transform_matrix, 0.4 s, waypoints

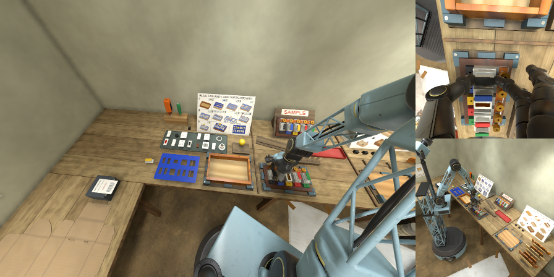R 516 124 85, 0 3 -100, 88 47 1, 35, tips 0 -31 175, 30 96 176, 0 28 177, -30 94 177. Base. Head 35 52. Camera 0 246 864, 50 36 -79, 58 -82 0
matrix: -0.474 0.880 0.000 0.516 0.880 0.474 0.031 0.124 0.027 0.015 -1.000 0.085; gripper: 0.035; thumb: 0.000 -0.031 0.175; index: 0.030 0.096 0.176; middle: 0.000 0.028 0.177; ring: -0.030 0.094 0.177
base: 0.000 0.000 0.000
head: 0.616 0.909

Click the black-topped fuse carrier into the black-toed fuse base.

matrix: -0.474 0.880 -0.002 0.515 0.880 0.474 0.031 0.124 0.028 0.013 -1.000 0.072; gripper: 0.021; thumb: 0.000 -0.006 0.166; middle: 0.000 -0.013 0.159; ring: -0.030 0.095 0.176
head: 0.613 0.909
